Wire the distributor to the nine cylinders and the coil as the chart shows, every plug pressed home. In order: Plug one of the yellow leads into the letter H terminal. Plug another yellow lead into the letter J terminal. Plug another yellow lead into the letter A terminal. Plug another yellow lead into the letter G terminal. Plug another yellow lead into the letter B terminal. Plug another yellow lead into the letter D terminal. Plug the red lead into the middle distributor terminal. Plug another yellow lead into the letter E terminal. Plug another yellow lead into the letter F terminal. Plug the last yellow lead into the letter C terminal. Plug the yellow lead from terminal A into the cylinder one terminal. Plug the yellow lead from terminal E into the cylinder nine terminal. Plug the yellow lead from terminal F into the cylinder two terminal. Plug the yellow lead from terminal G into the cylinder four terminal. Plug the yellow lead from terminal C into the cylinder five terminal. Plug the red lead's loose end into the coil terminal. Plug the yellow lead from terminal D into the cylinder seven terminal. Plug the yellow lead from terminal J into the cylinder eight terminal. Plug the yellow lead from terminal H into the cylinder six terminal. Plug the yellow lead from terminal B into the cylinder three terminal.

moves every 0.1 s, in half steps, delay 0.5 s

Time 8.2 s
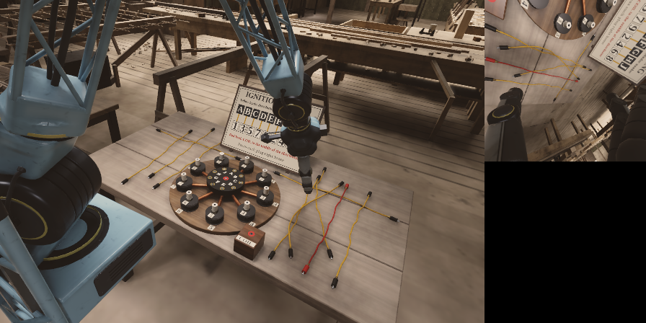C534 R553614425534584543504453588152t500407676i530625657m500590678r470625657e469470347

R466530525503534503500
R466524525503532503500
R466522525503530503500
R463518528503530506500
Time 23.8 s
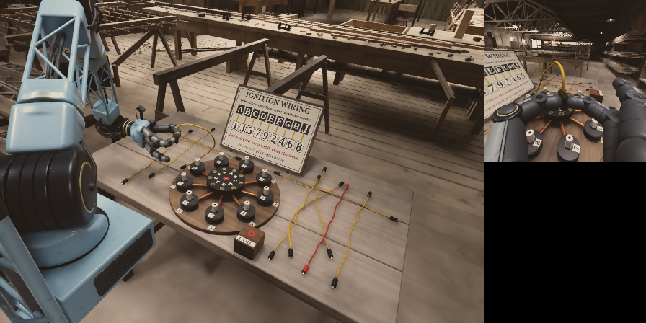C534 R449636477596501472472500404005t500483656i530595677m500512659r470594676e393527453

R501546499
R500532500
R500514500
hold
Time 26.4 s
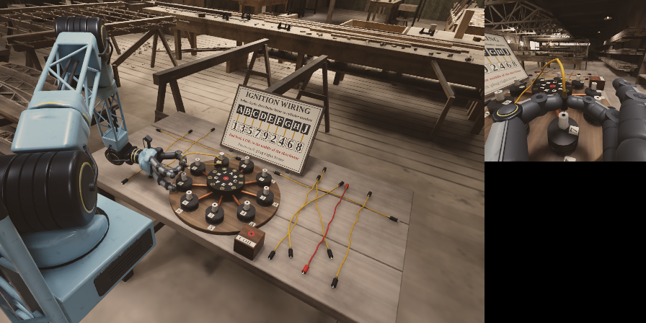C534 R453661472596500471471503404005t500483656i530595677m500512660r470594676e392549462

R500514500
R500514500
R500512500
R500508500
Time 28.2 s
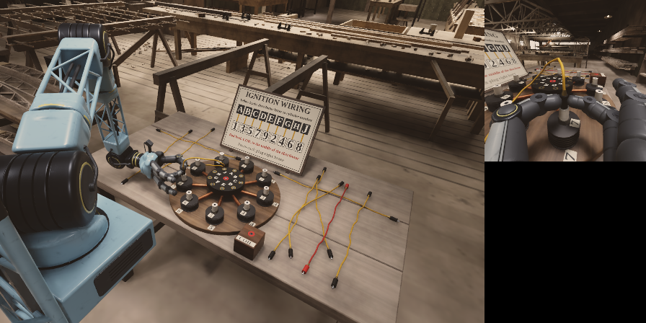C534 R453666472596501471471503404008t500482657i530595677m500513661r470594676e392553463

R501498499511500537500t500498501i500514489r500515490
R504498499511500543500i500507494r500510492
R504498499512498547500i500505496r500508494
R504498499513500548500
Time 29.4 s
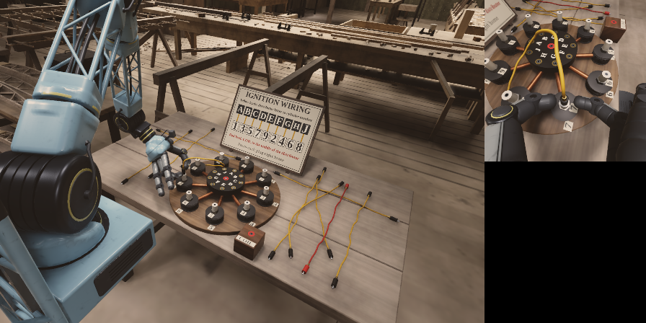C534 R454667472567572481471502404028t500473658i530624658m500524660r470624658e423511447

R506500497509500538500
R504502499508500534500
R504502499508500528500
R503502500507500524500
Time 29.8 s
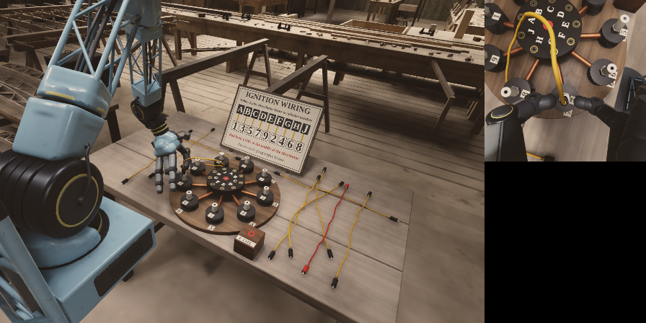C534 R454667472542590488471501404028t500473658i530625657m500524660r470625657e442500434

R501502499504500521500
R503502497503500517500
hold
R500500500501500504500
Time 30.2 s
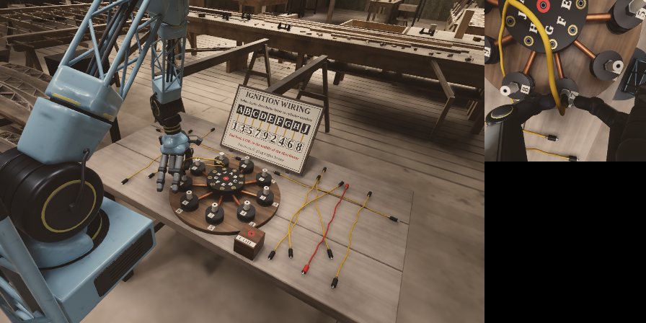C534 R454667472514599496471501404028t500473658i530625657m500524660r470625657e459496424

hold
hold
R500494497
R499488499
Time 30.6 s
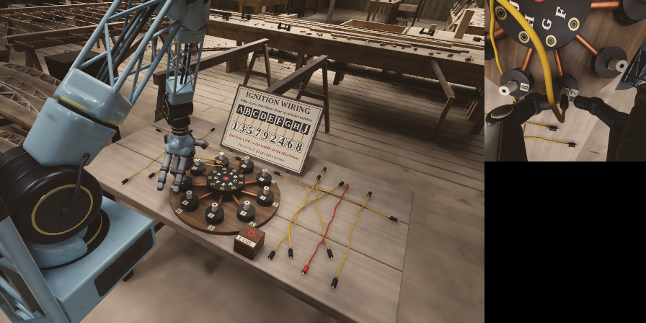C534 R454668472501600499471500404028t500473658i530625657m500524660r470625657e472498418

R499490499
hold
hold
Rt500502500m500498500
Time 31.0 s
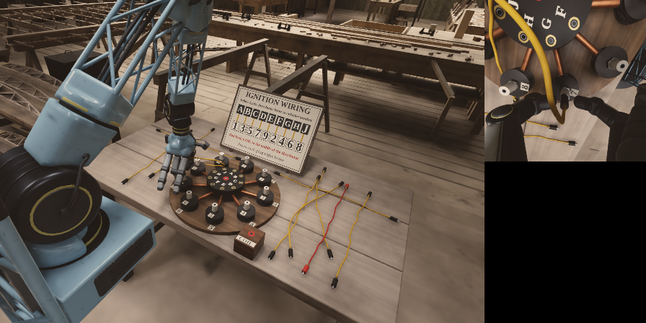C534 R454668472500600500471500404028t500473658i530625657m500524660r470625657e474498417

Rt500505500m500495500
hold
Rt500504500m500495500
Rt500503500m500495500
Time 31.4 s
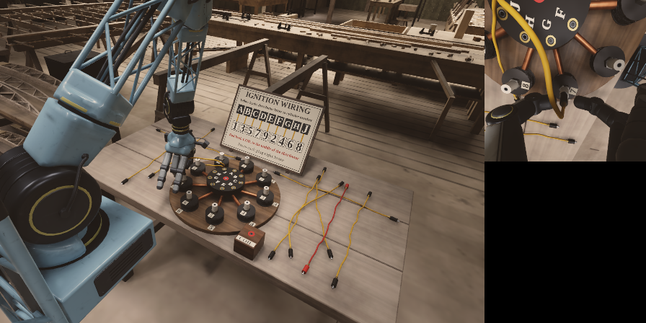C534 R454666471500600500471500404028t500473658i530625657m500524660r470625657e474497416

Rt500503500m500495500
Rt500503500m500495500
Rt500499500m500495500
Rm500495500
Rt500503498i500499501m500496498r500499501
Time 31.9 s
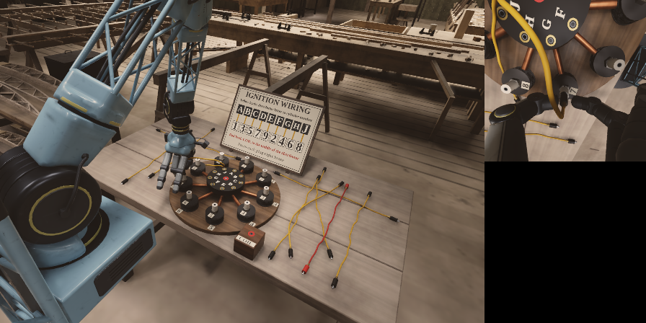C534 R454666471500600500471500404019t500478658i530625657m500520660r470625657e474497416

Rt500509495i500495505m500489493r500494505
Rt500514492i500493506m500483488r500493506
Rt500513493i500492507m500482489r500492506
Rt500513493i500490507m500481488r500492506
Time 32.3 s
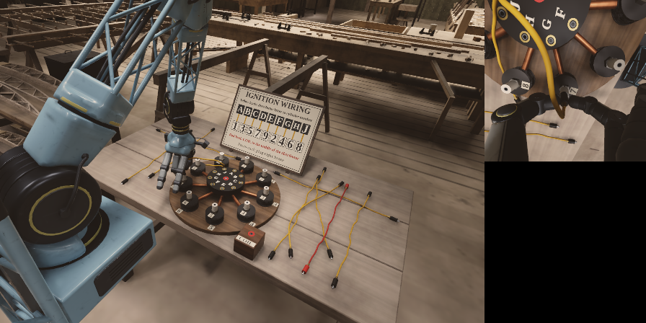C534 R454666471500600500471500404012t500480658i530625657m500515660r470625657e474497416

Rt500513494i500493505m500480488r500492506
Ri500494504m500479487r500492505
Ri500492505r500492505
Rt500513493m500478486r500492505
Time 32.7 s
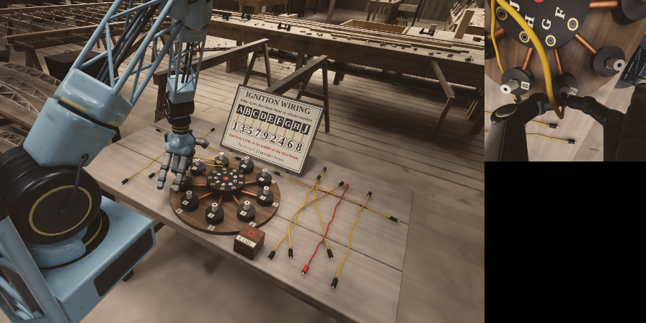C534 R454666471500600500471500404008t500481657i530621661m500512659r470621660e474497416

Ri500494504m500477486r500492505
Ri500495502m500477485r500492505
Rt500514492m500476484r500491504
Ri500498501r500493503
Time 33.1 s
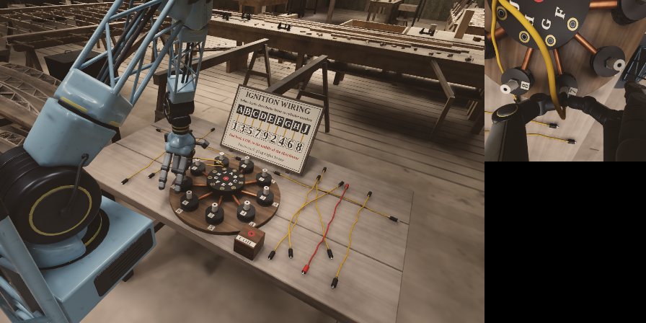C534 R454666471500600500471500404008t500482657i530610668m500513659r470611667e474497416

Ri500496502m500475484r500495502
hold
Rt500515491i500497501m500474482
Ri500498501
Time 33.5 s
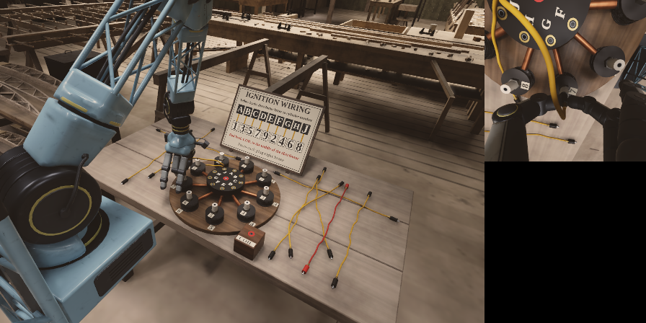C534 R454666471500600500471500404007t500482657i530603673m500513660r470602673e474497416

Ri500498501
R500496500i500497501
R500492500
R500488500
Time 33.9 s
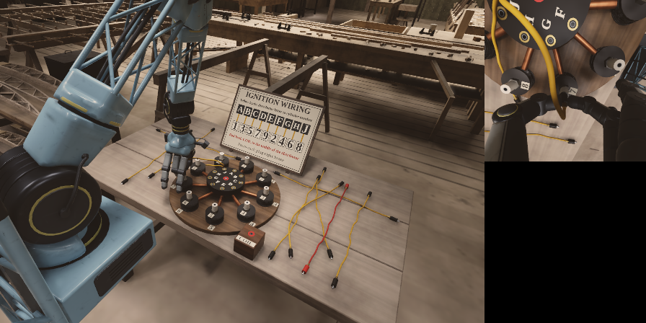C534 R454666471500600500471500404007t500482657i530598675m500513660r470595676e474497416

R500484500
R500478500
R500474500
R501474501
R503474500500496500500
R507472502500486500500
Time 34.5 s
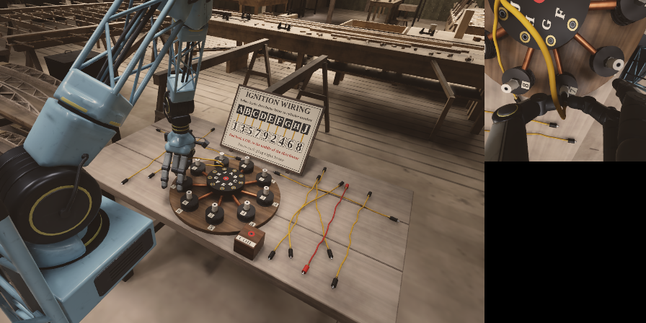C534 R454666471500600500471500404007t500482657i530594677m500513660r470595676e474497416

R510474502500474500500e513492479
R515480505500460500500e522500479
R517484506500450500500e533506479
R523486506500442500500e541514480
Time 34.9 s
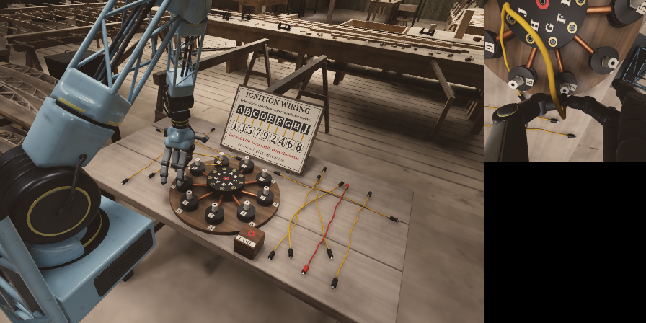C534 R454660472500600500471500404007t500482657i530594677m500513660r470595676e474494412

R525488509500438500500
R527490510500434500500
R528492509500430500500
R531494509500430500500
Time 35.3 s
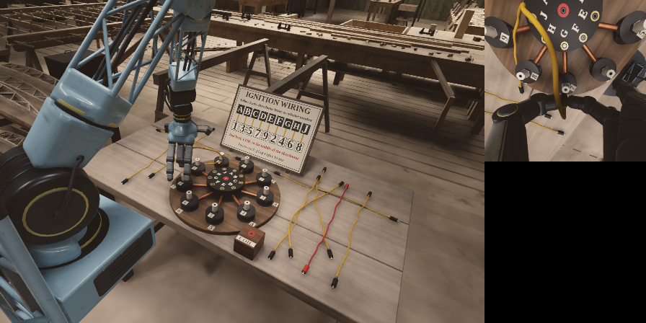C534 R456655472500600500494500400007t500482657i530594677m500513660r470595676e477492407

R531494512500430500500
R530496510499430499500
R530498510499430499500
R530500510500430500500
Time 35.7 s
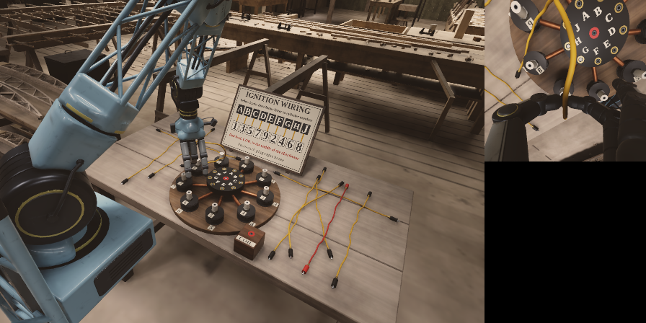C534 R461652474500600500541500409007t500482657i530594677m500513660r470595676e486496403

R530502510500430500500
R530502510500430500500
R528504512500430500500t500515492m500473481
R528506509500432500500
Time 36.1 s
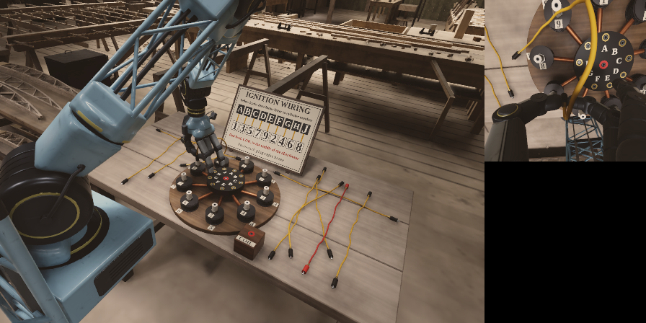C534 R468651476501600500581499442007t500482657i530594677m500513660r470595676e497502398

R525508509500432500500
R522508509500436500500
R521512507499442499500e521530496
R517512506499448499500e518526499
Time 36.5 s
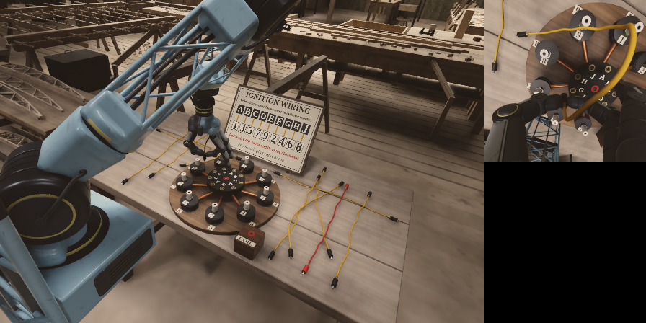C534 R474651479500600500600500491007t500482657i530594677m500513660r470595676e507510395

R511512506500454500500t500517490m500473482e518526499
R510516504500464500500
R508520503500472500500
R504522501500482500500
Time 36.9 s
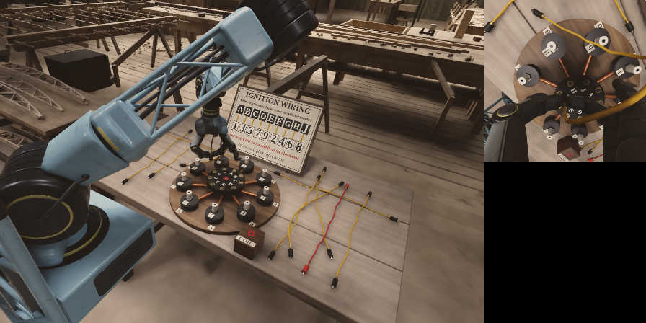C534 R480653481500600500592500539007t500482657i530594677m500513660r470595676e515519392

R503522500500492500500
R503520500
R501518501
R500512500
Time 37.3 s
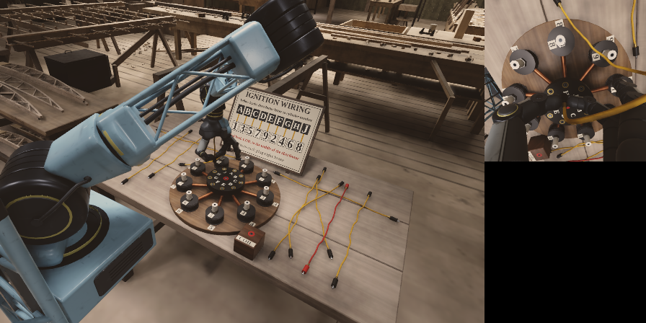C534 R482656482500600500577500564007t500482657i530594677m500513660r470595676e519525392

R499508499
R499504499
R500502500
R500502500500498500500
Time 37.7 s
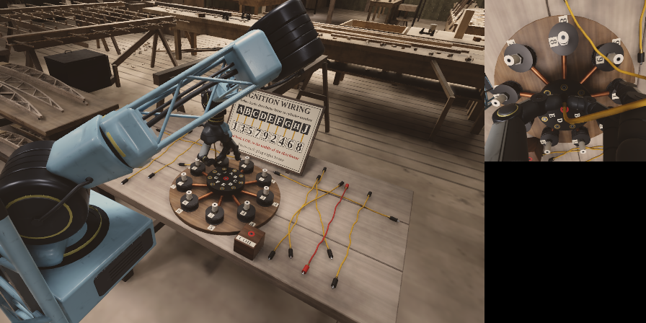C534 R483661482500600500571500571007t500483657i530594677m500513660r470595676e521528393

hold
R500500500
hold
R500500500501500499500
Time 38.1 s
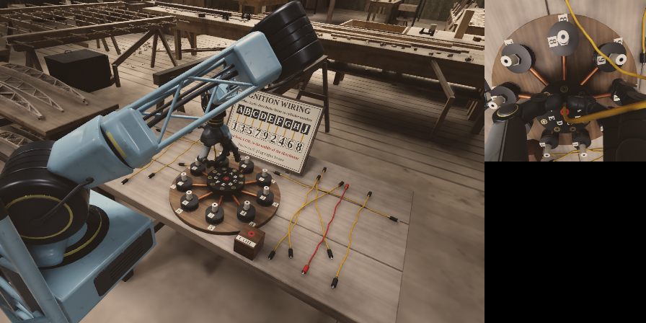C534 R483663482500600500571500571007t500483657i530594677m500513660r470595676e521530394

R500506500504500499500
R499514499510500499500
R500520497510500499500
R500520497
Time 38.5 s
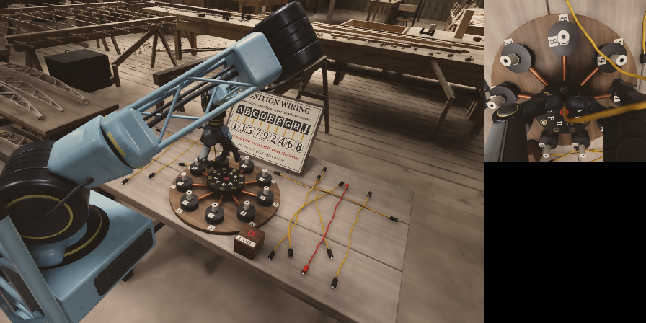C534 R483663482500600500570500571007t500483657i530594677m500513660r470595676e521530394

R499514501
R499514501
R500518500
R500522500
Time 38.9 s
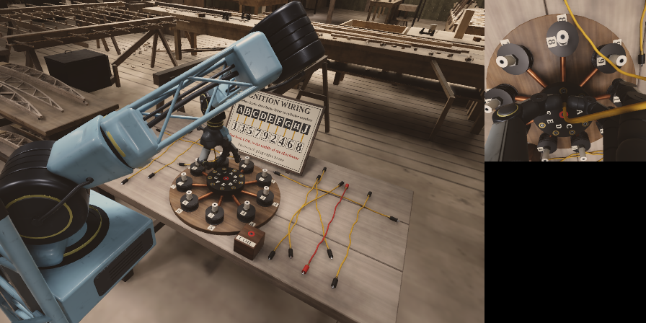C534 R483665482501600503570497571007t500483657i530594677m500513660r470595676e521530393

R500528500
R500530500
R501530499
R500530500
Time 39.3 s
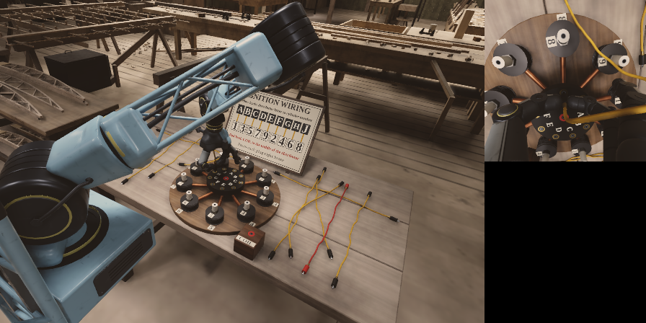C534 R483667482501600506570495571007t500483656i530594677m500513659r470595676e522530393

hold
R500520500
Rt500513494m500481488
Rt500497504i500531480m500504505r500530481
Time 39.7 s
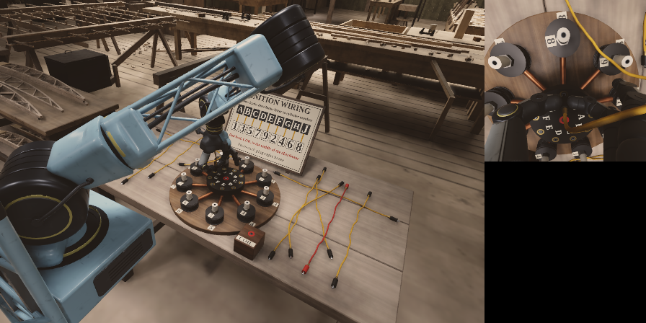C534 R483668482501600506570495571007t500483657i530594677m500513659r470595676e522531394

Rt500500504m500500505
Rt500502503m500499504
Rt500503502m500497501
Rt500504501m500496500
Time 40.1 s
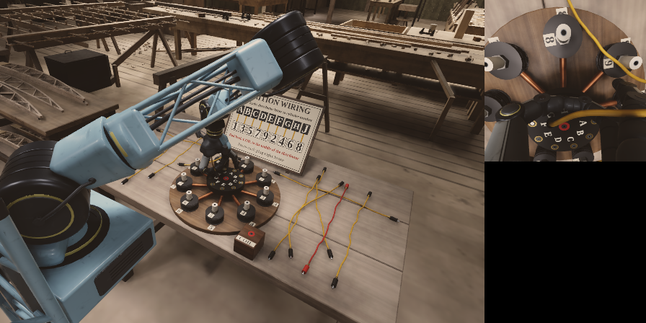C534 R483672482501600505570496571000t500488654i530594676m500505655r470595676e522534395

hold
hold
Rt500504500
hold
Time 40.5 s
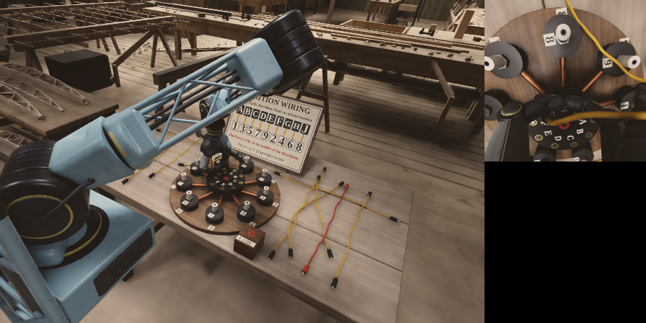C534 R483672482501600506570495571000t500488657i530623658m500507660r470623658e522533395

Rt500504500
Rt500504500
Rt500505500m500498499
R501512501
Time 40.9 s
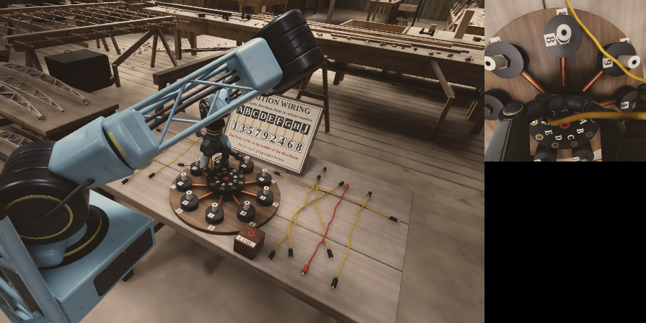C534 R483672482501600505570495571000t500489658i530625657m500507661r470624657e522533395

R501518501
Rm500498499
R503516503m500499499
R503510503
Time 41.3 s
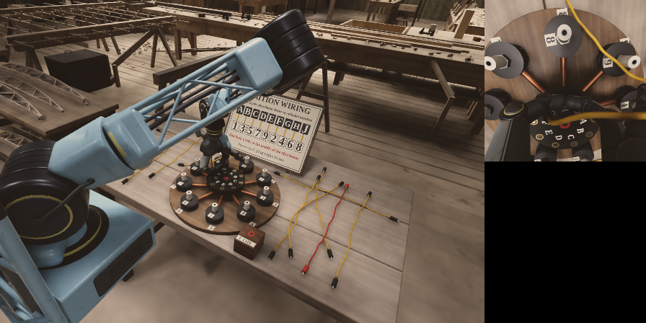C534 R483671482501600505570496571000t500489658i530625657m500508661r470624657e522533395

R503504503m500499500
R503502503t500503500m500499500
Rt500503497i500498502m500492495r500499501
Rt500509493i500493506m500481488r500495504
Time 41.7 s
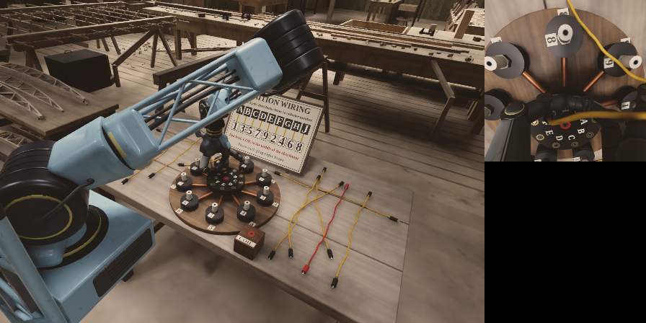C534 R482672482501600505570496571000t500491658i530625657m500509660r470624657e522533395

Rt500515489m500473481r500493506
Rt500515489i500492506m500474482r500493506
Ri500492506m500474482r500492506
Ri500492506r500492506
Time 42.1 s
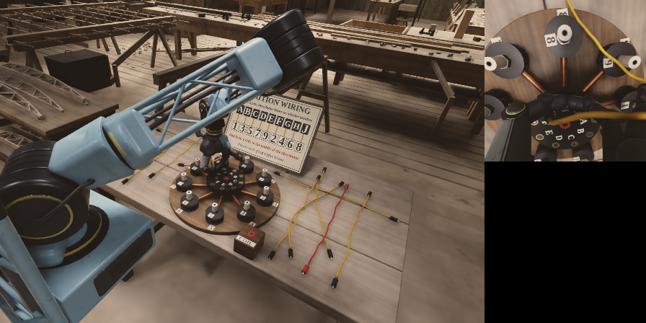C534 R483671482501600505570496571000t500492658i530625657m500511661r470624657e522533395

Ri500492505r500492506
Ri500492505r500492505
Ri500492505r500493505
Ri500492505r500496503
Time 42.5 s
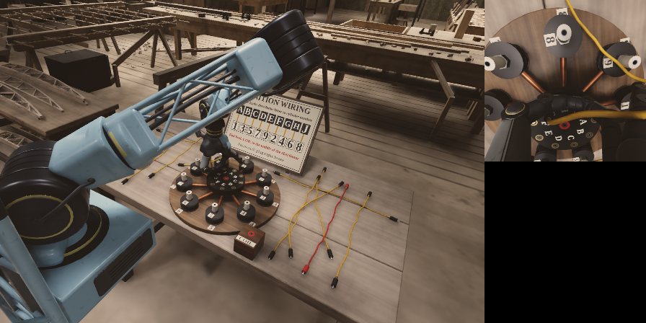C534 R483672482501600505570495571000t500492657i530617663m500509659r470618663e522533395

Ri500492505r500496502
Ri500493503r500501499
Ri500496502
Ri500497501
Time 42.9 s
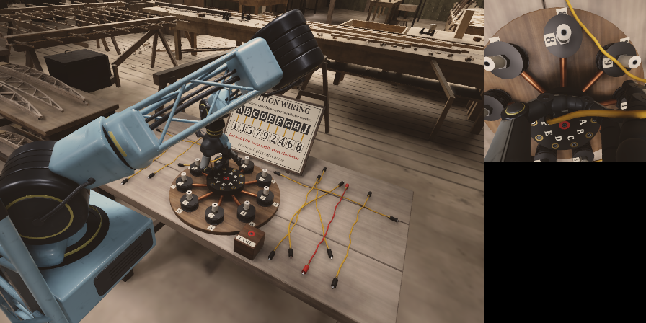C534 R483672482501600505570495571000t500493656i530607670m500509659r470608670e522533395

Ri500497501r500504498
R500498500t500509495i500502499m500481490r500508495
R500494500t500489511i500516491m500504508r500516489
R500490500t500467518i500522487m500528517r500512491
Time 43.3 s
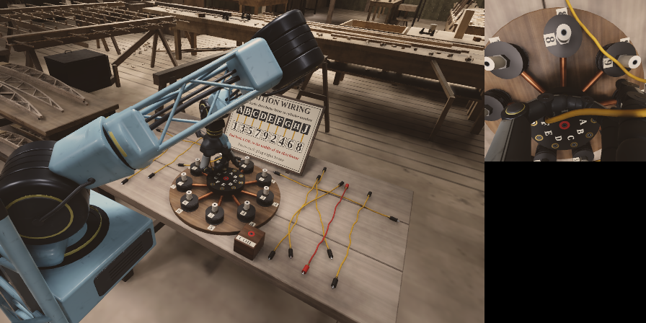C534 R483672482501600505570495571000t500493656i530598675m500509659r470601674e522533395

R500486500t500463518i500524484m500537517r500515488
R499490499t500461513m500538513r500511491
R500496497t500463507i500509492m500531506r500511491
R500498497t500468503m500521502r500505496
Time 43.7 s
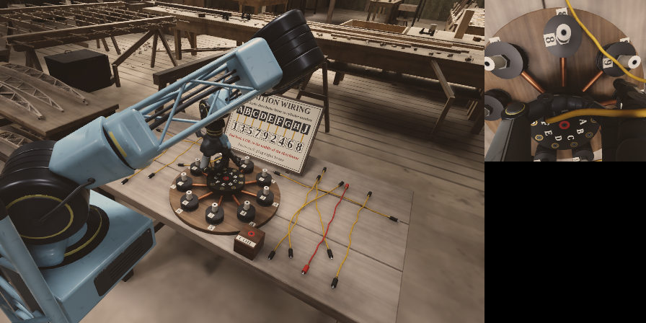C534 R483672482501600505570495571000t500492657i530597675m500509660r470607671e522533395

R497498497t500474500m500504500r500502498
R497498500i500505496m500495499
R499490501t500504500i500505496m500491499
R500490500t500510501
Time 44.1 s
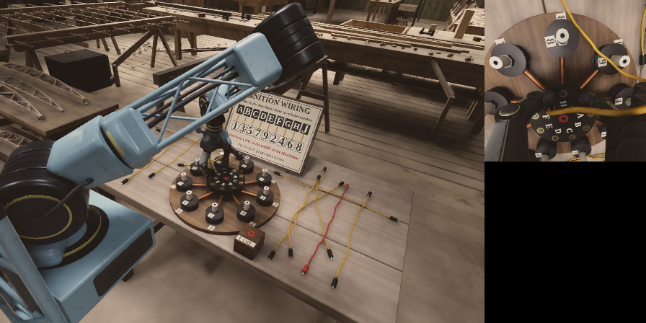C534 R483667482501600506570495571053t500467672i530623659m500543678r470621660e522530394

R500492500t500511502
R501490499t500509501
R504486496t500507501
R510478490t500506500
